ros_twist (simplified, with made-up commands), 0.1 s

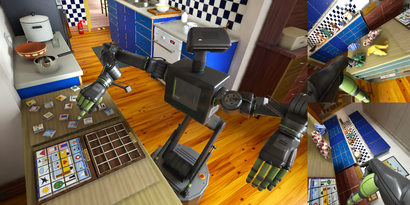R 568 -173 294, 63 -9 -77, 68 54 50, 72, tips 15 -12 123, 15 106 124, 6 44 74, -10 40 66, -21 39 60. L 326 431 311, 0 0 -100, -100 0 0, 96, tips 15 12 123, 21 -106 124, 4 -106 125, -13 -107 122, -28 -104 102. Base. Camera 797 399 813, -59 -52 -62, -68 73 4

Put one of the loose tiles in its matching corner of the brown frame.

right_twist: {linear: {x: -0.137, y: -0.183, z: -0.130}, angular: {x: 0.56, y: 0.96, z: -1.05}}
right_gripper: {position: 0.072}
right_thumb: {thumb_x: 0.000, thumb_y: 0.000, thumb_z: 0.000}
right_index: {index_x: 0.000, index_y: 0.000, index_z: 0.000}
right_middle: {middle_x: 0.000, middle_y: 0.000, middle_z: 0.000}
right_ring: {ring_x: 0.000, ring_y: 0.000, ring_z: 0.000}
right_little: {little_x: 0.000, little_y: 0.000, little_z: 0.000}
left_twist: {linear: {x: -0.001, y: -0.003, z: 0.003}, angular: {x: 0.00, y: 0.00, z: 0.00}}
left_gripper: {position: 0.096}
left_thumb: {thumb_x: 0.000, thumb_y: 0.000, thumb_z: 0.000}
left_index: {index_x: 0.000, index_y: 0.000, index_z: 0.000}
left_middle: {middle_x: 0.000, middle_y: 0.000, middle_z: 0.000}
left_ring: {ring_x: 0.000, ring_y: 0.000, ring_z: 0.000}
left_little: {little_x: 0.000, little_y: 0.000, little_z: 0.000}
cmd_vel: {linear: {x: 0.000, y: 0.000}, angular: {z: 0.00}}
